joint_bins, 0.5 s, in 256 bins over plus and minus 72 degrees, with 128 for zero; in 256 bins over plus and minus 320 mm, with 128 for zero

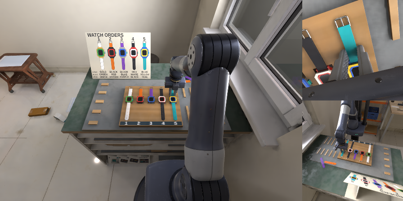R joints -2 45 79 0 56 3, 557 21 901, 0 0 -100, -1 -100 0, 19. Torso joints 504. Base. Head 0 52. Camera 16 154 1522, 62 0 -79, 0 -100 0

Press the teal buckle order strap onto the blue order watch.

127 127 128 127 129 128 25 128 128 128 128 128 128
